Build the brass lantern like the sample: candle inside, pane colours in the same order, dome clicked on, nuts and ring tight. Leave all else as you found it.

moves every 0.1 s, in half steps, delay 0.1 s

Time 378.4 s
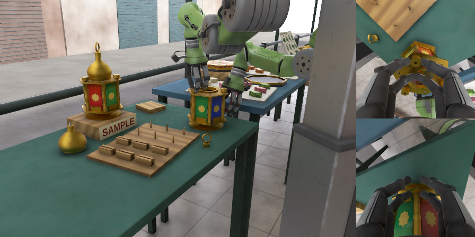C519 R547593541469593479556500417016t519484646i518516647m482517647r482484646e607535488 L519563519512599502477501597017t518516646i518483646m482494643r482506643e528509443

L496500484502608500500t501489496i499517494e498496510
L496498488500582500500e498498510
L496498492500554500500i499515495m500504498r500496498e500498508
L494500496500540500500t500489496i499514495e500498506
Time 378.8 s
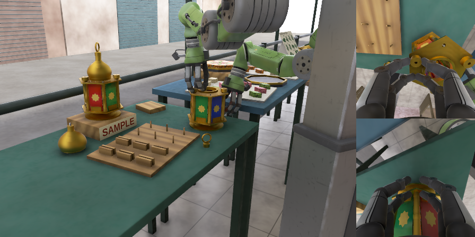C519 R547593541469593479556500417016t519484646i518516647m482516647r482484646e607535488 L518563516510599494548500588018t519517647i518483646m482494643r482506643e528508445

L496500496500538500500t500490496i499513495m500503499r500498499
L496500496500536500500i499513495m500502499
Rm500505503 L494500494500542500500i499512495r500498499e500496504
L492500494500568500500i499513495e500500504
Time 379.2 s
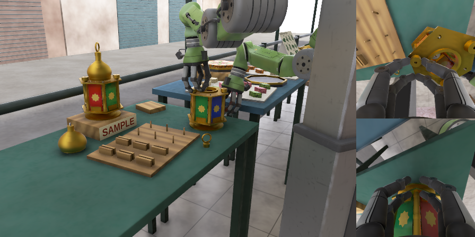C519 R547593541469593479556500417016t519484646i518516647m482516647r482484646e607535488 L517563515509599491571500570018t519517647i518483646m482494643r482507643e528506446

L488500494500592500500i499513495r500497499e502500504
R500514494 L488500494500590500500t500489496i499515494m500504498r500496498
L490500496502572500500t500488496i499516494m500505498r500495498
L494500498500540500500i499516494
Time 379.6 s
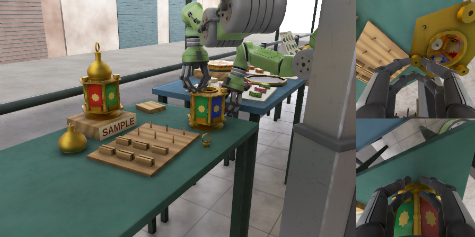C519 R547593541469593479556500417016t519484646i518516647m482517647r482484646e607535488 L515563514502599488598500520018t519517647i518483646m482493643r482507643e528506446

L498500500500514500500i499516494
Lt500489496i499515494m500504498r500496498
R502512494 Lt500490496i499514495m500503499r500497499
Lt500491496i499512495m500501499r500499499
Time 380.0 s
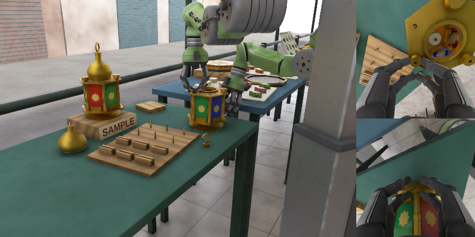C519 R547593541469593479556500417016t519484646i518516647m482516647r482484646e607535488 L515563514500599488600500502018t519517647i518483646m482494643r482506643e528505446

Lt500492497i499512496m500501500r500499500
Lt500494498i500509497m500501500r500499500
L498498498t500498499i500503499m500501500r500499500
Rm500506502 Lt500501500i500499500m500500499r500500499
L498496500t500501500m500499500r500501500
L500494500500496500500t500501500i500498500m500498500r500502500
L504494500500472500500t500502500i500498500m500497500r500503500
L508496500500444500500t500505500i500494500m500491501r500508501
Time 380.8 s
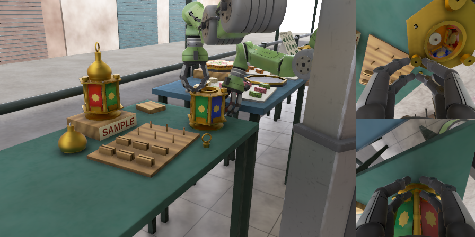C519 R547593541469593479556500417016t519484646i518516647m482517646r482484646e607535488 L514562514500599488600500504022t519519647i518481647m482492643r482508643e528505446

R502512496 L510498502500414500500t500504500i500496500m500489502r500511502
L512500504500396500500i500498500m500490503r500511503
Rm500505503 L512500508498386500500m500493502r500508502
L510500510498384500500m500495501r500505501
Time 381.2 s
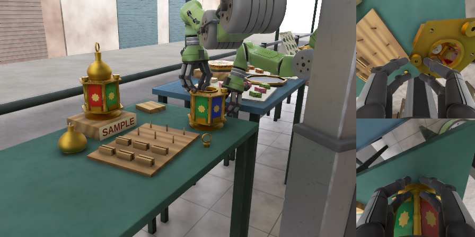C519 R547593541469593479556500417016t519484646i518516647m482517646r482484646e607535488 L517561515507599490582500557030t519524647i518477647m482482645r482518645e528508446

L506500514500384500500t500499500m500497501
L504500514500384500500
L502500514500384500500
L498500514500386500500
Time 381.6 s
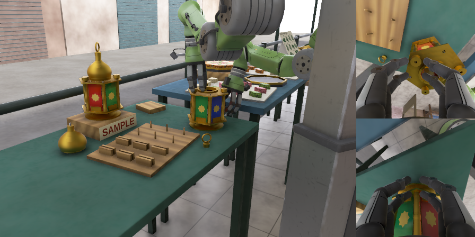C519 R547593541469593479556500417016t519484646i518516647m482517646r482484646e607535488 L518562518512599498511500599030t519523647i518477647m482477647r482522646e527516445

L496500512498386500500
L492500512498384500500
L490500510500384500500
L488500508500384500500
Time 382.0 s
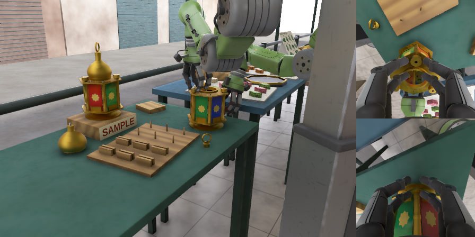C519 R547593541469593479556500417016t519484646i518516647m482517646r482484646e607535488 L517562521509599507433501574029t519523647i518477647m482477647r482523646e528522444

Rm500505503 L486500504500384500500
L484500502500384500500
L484500498498384500500
L486500496498384500500
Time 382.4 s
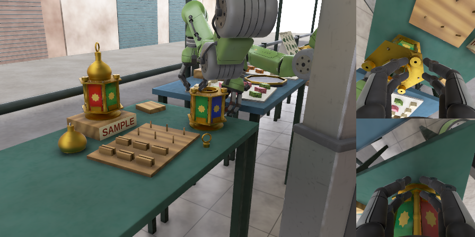C519 R547593541469593479556500417016t519484646i518516647m482517646r482484646e607535488 L514562522500599512400500499029t519523647i518477647m482477647r482523646e528527444

L488500494500384500500
L488500490500386500500
L490500488500386500500
Re502502494 L494502486498384500500e502484506
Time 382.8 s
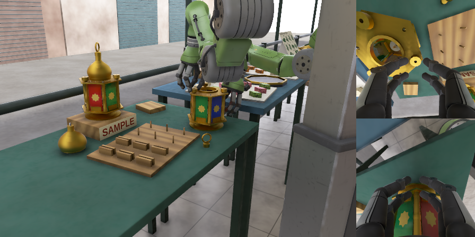C519 R547593541469593479556500417016t519484646i518516647m482517646r482484646e607535488 L511562521491599508435500424029t519523647i518477647m482477647r482523646e529529446

Re502502498 L496502484498384500500e502466502
Rm500504504e500502498 L500500484500388500500e500462500
Re500502498 L502500486500404500500e500468500
L502500490500426500500e500478504
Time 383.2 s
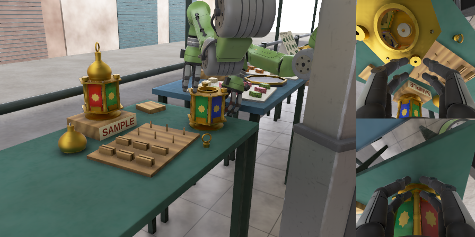C519 R547593541469593479556500417016t519484646i518516647m482517647r482484646e607535488 L510562518488599498514500401029t519523647i518477647m482477647r482523646e529524446

R500514494 L500500494500456500500e500488500
Rm500505502 L500500498
hold
hold
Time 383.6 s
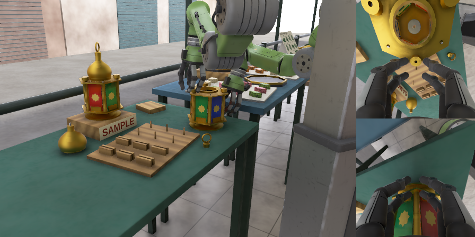C519 R547593541469593479556500417016t519484646i518516647m482516648r482484646e607534488 L511562516489599494547500412029t519523647i518477647m482477647r482523646e529520446

Lt500496500i500503500m500503500r500498501
L498502498t500494500i500505500m500505500r500496501
Lt500494500i500505500m500505500r500496500
Rm500505502 L498502500500504500500t500496500i500505500m500505500r500494500
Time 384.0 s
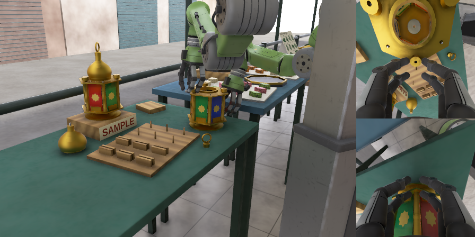C519 R547593541469593479556500417016t519484646i518516647m482517647r482484646e607534488 L511562516489599494547500412022t519518647i518480647m482480647r482521647e529521446

L498502504500526500500t500493497i500509497m500509497r500491497
L498502506500554500500t500482492i500525489m500524489r500476489
L498502510500580500500t500473485i500535480m500533480r500467480
L498500512502596500500t500477489i500531484m500522487r500477487
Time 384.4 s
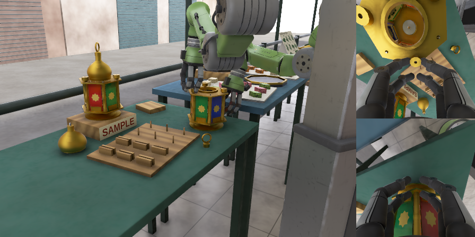C519 R547593541469593479556500417016t519484646i518516647m482517646r482484646e607534488 L510563517488599497522500402017t519516646i518483646m482494642r482506642e529521446

L502500512502604500500t500478490i500529486m500516492r500483492
L504498512500608500500t500480491i500528487m500515493r500485493
Re502504494 L506498512500608500500m500514493e500488488
L510500510502606498500t500482492i500526488m500513493r500487493
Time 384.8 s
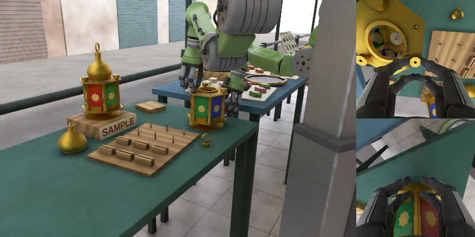C519 R547593541469593479556500417016t519484646i518516647m482517646r482484646e607534488 L511563520490599506448500415016t519515646i518483646m482495642r482505642e529521443

L512500508502606500500t499483493i500524490m500511495r500489495
Rm500504503 L512500504500606500500t499485494i500522491m500509496r500491496
L514500502500608500500i500520492m500508497r500492497
L514500500500608500500t500487495i500519492m500507497r500493497
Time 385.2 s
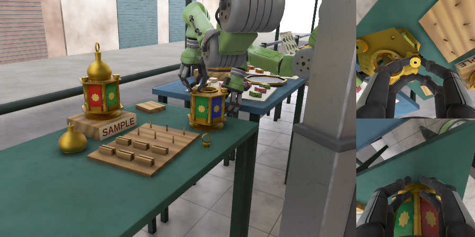C519 R547593541469593479556500417016t519484646i518516647m482517646r482484646e607534488 L513563522497599512403500476017t518516646i518483646m482494642r482506642e529518441

L514500496500606500500t500488496i500517494m500505498r500495498
L514500494500606498500t500489496i500516494m500504498r500496498
Re502504496 L512500492500606498500i500515495m500503499r500497499e498474502
L510500488502606500500t500490496i500512495m500501499r500499499
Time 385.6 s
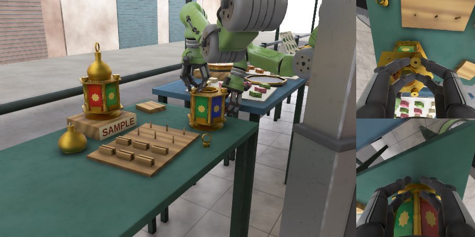C519 R547593541469593479556500417016t519484646i518516647m482517646r482484646e607534488 L517563522507599510415501552017t518516647i518483646m482494643r482506643e528516442

L508500486502608500500t500491497i500511496m500500501r500499500
L506500486500608500500t500492497i500510496m500499500r500501500
L502500484500606500500
L500500484500606500500i500510497r500501500e498488510
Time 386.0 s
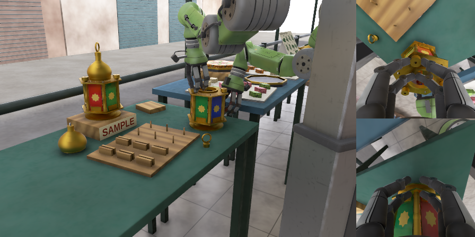C519 R547593541469593479556500417016t519484646i518516647m482517647r482484646e607535488 L519563519512599502477500597018t518517647i518483646m482493643r482507643e528510443

L496500484500608500500e498496512
Re502504496 L494500484500608500500t500489496i500513496m500503499r500496499e498492510
L492500486500606500500t500488495i500515494m500505498r500495498e500490508
L490500488502604500500e500494508
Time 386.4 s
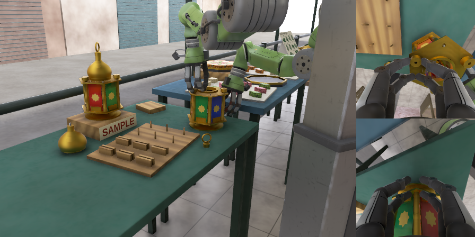C519 R547593541469593479556500417016t519484646i518516647m482517647r482484646e607535488 L518563516510599493552501585017t518517647i518483646m482493643r482507643e528508445

L490500490500590498500t500489496i499513495m500503499r500497499e500496506
L490500494500570500500i499512495m500502499r500498499e500498504
L494500496500540500500t500490497i499512496m500501500
Li499511496r500499500
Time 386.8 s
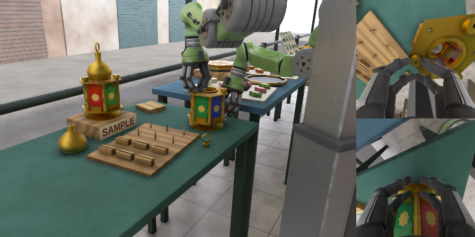C519 R547593541469593479556500417016t519484646i518516647m482517647r482484646e607535488 L516563514505599489591500541017t518517647i518483646m482493643r482507643e528507446

Li499511496m500501500
Lt500491497i499509497m500499500r500501500
Lt500494498i499507498r500501500
Lt500498499i500502499r500500499
L498498500t500501500i500499500r500499500
L498496498t500501500m500499500r500501500
L500494498500496500500t500502500i500498500m500498500r500502500
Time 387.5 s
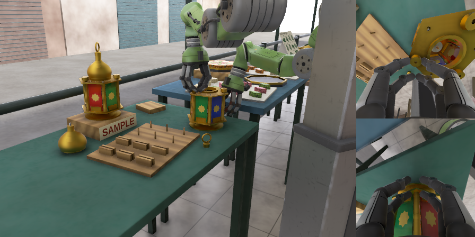C519 R547593541469593479556500417016t519484646i518516647m482517647r482484646e607535488 L516563514505599488592500539020t519518647i518482647m482492643r482508643e528507446

L502494500500472500500m500497500r500503500
L506496504500442500500t500505499i500494500m500492501r500508501
L508500508500412500500i500496500m500490502r500511502
L508500510500392500500m500490503r500511503
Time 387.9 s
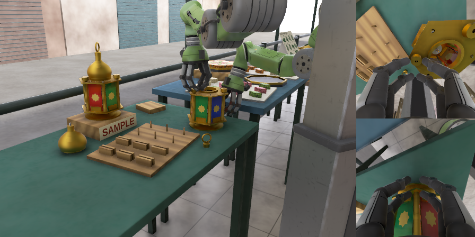C519 R547593541469593479556500417016t519484646i518516647m482517647r482484646e607535488 L517562515507599490582500558025t519521647i518480647m482489643r482511643e528508446

L506500512500384500500t500501500m500493502
L504500514500382500500t500499500m500495501r500505501
L502500514500382500500r500502501
L498500514498382500500r500502501
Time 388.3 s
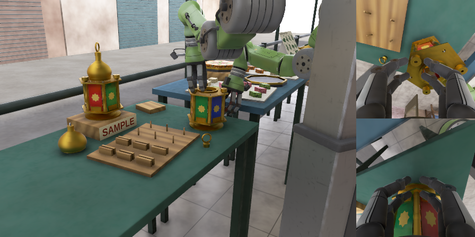C519 R547593541469593479556500417016t519484646i518516647m482517647r482484646e607535488 L518562518512599498513500599031t519524647i518477647m482479646r482521646e527515445

L494500514498382500500
L492502512500382500500
L488502510500382500500
L486502508500384500500
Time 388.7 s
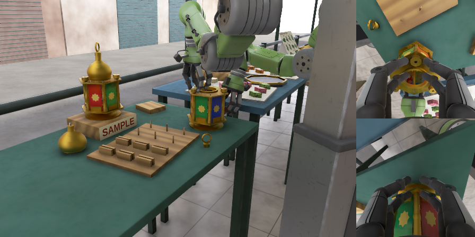C519 R547593541469593479556500417016t519484646i518516647m482517647r482484646e607535488 L517562521509599508433500574030t519523647i518477647m482477646r482523647e528522444

L488500504500400500500
L490500502500422500500
L494500500500456498500
hold
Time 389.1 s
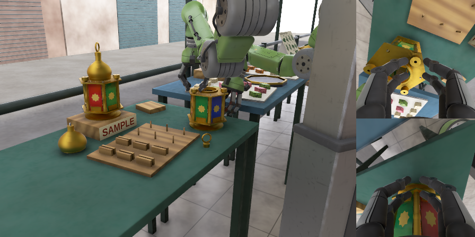C519 R547593541469593479556500417016t519484646i518516647m482517647r482484646e607535488 L515562522501599512401500511030t519523647i518477647m482477646r482523647e528526444

hold
hold
L500502500t500495500i500506500m500504501r500494500
Lt500489500i500511500m500510501r500488500
L500502500t500491500i500508500m500508500r500492500
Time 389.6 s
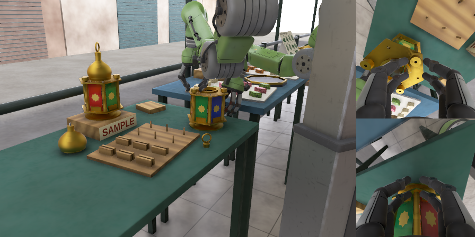C519 R547593541469593479556500417016t519484646i518516647m482517647r482484646e607535488 L515562522501599512400501505028t519522647i518478647m482478646r482522647e528526444

Lt500492497i500513495m500513495r500487495
L500502498t500479489i500531483m500527484r500472484
L500502498500502500500t500468480i500545469m500539472r500460471
L502500500500518500500t500467479i500546467r500467474
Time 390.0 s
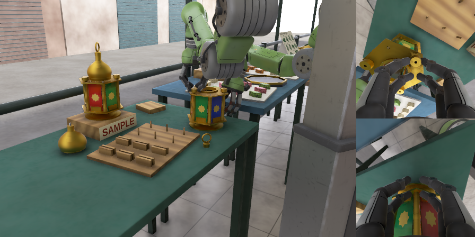C519 R547593541469593479556500417016t519484646i518516647m482517647r482484646e607535488 L515562522501599512400501505018t519517646i518483646m482493642r482506643e528526444

L504500500500536500500t499468481i500545470m500531479r500469478
L506498500500544500500i500545470m500531479r500468478
L506498500502546500500t499467480i500547467m500533476r500467475
L506498500502542500500
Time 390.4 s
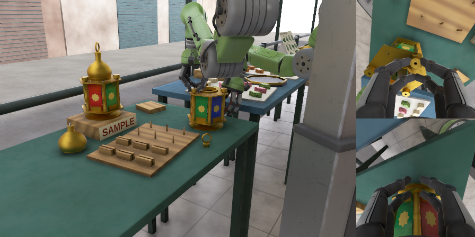C519 R547593541469593479556500417016t519484646i518516647m482517647r482484646e607535488 L515563522503599511403500525015t519515645i518484646m482495641r482504641e528525444

L506498500500536500500m500533476
L506498500500534500500
L506498498500536500500
L506498498500536500500
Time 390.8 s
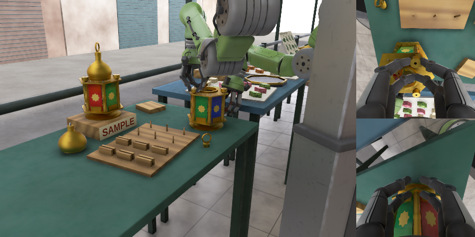C519 R547593541469593479556500417016t519484646i518516647m482517647r482484646e607535488 L516563522506599510414500550015t519515645i518484646m482495641r482504642e528524444

L506498498502532500500
L504498498502524500500
L504498498500518500500
L504498500500514500500
